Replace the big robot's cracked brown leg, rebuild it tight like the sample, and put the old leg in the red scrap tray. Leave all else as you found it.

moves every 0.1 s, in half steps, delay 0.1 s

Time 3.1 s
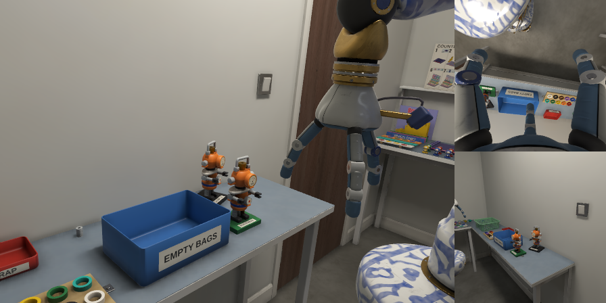C516 R546539364500600499411500454142t500418647i571541647m429541647e624462381

hold
B501503500
B504511500
B509523500
B513535500
B517544501
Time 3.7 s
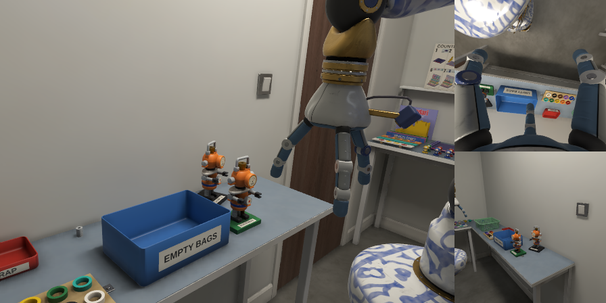C516 R539539364500600499411499454142t500418647i571541647m429541647e620462380

B520551501
B522556501
B522559500
B522560500
B522557500
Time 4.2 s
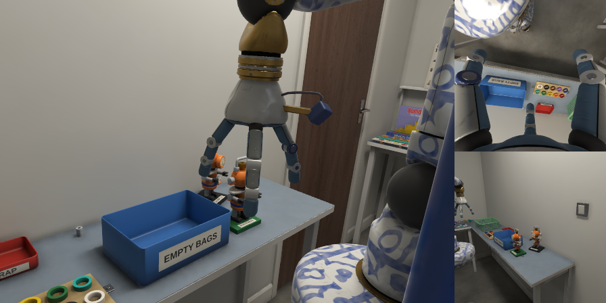C516 R509539360500600499411500454142t500418647i571541647m429541647e591462377

B520552501
B517544501
B513535500
B509525500
B505513500
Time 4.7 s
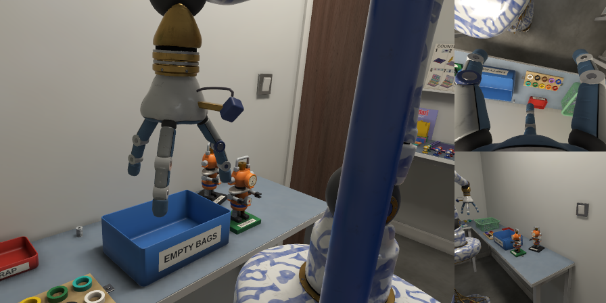C516 R484539357500600500411500454142t500418647i571541647m429541647e564462374

hold
hold
hold
hold
hold
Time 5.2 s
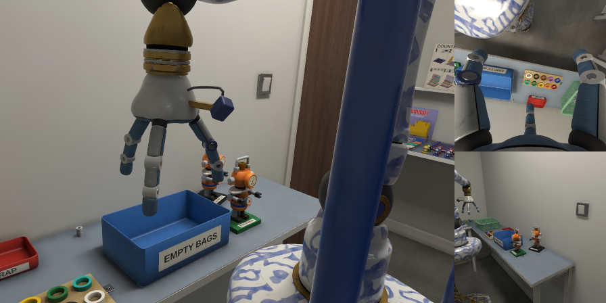C516 R482539357500600499411500454142t500418647i571541647m429541647e560462373

hold
R504500512t500503500i497499500m503499500
R509502527500502500500t500509500i493496500m507496500
R513504541t500512500i490494500m510494500
R516506549500502500500t500510500i491494500m509494500
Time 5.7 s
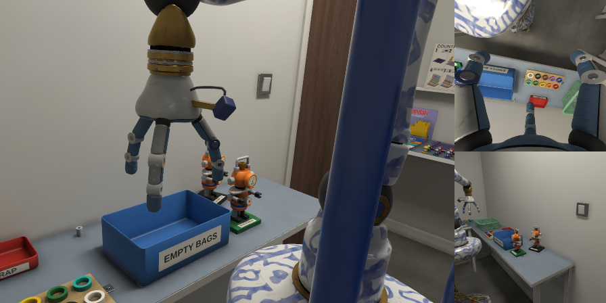C516 R483539360500600499411500455136t500424647i566538647m434538647e562462374

R514504543t500508500i491495500m509495500
R513504538500502500500t500506500i491495500m509495500
R517506550502502499500t500505500i491495500m509495500
R522508569502504499500t500505500i491495500m509495500
R525508575500504500500t500507500i491495500m509495500
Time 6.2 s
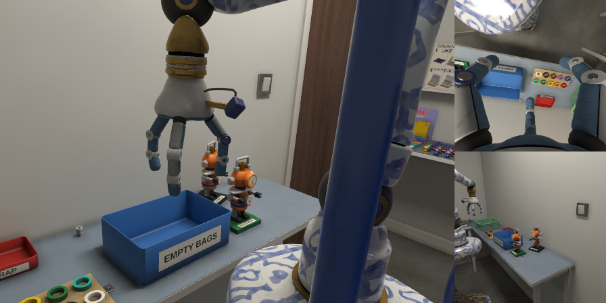C516 R487541373500600499410500456106t500436647i552530647m448530647e566463375

R521506568500504500500t500508500i491494500m509494500
R516504549t500508500i490494500m510494500
R512504534502502499500t500508500i490494500m510494500
R511504532t500508500i490494500m510494500
R513504538502502499500t500508500i489494500m511494500
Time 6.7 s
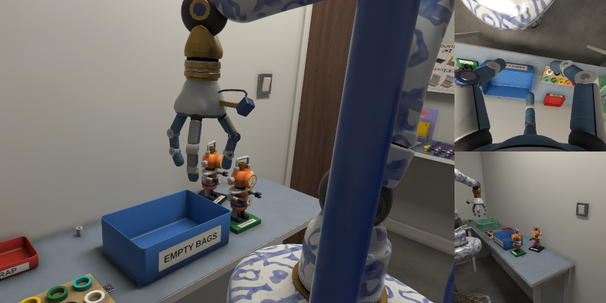C516 R491542387500600499409499458080t500447647i539522647m461522647e570463376

R513502538t500510500i489494500m511494500
R510502535501502502500t500512499i489494499m511494499
R511504532501502502500t500512499i495497499m505497499
R511504532500502500500t500513500i495497500m505497500
R511504540502502499500t500511500
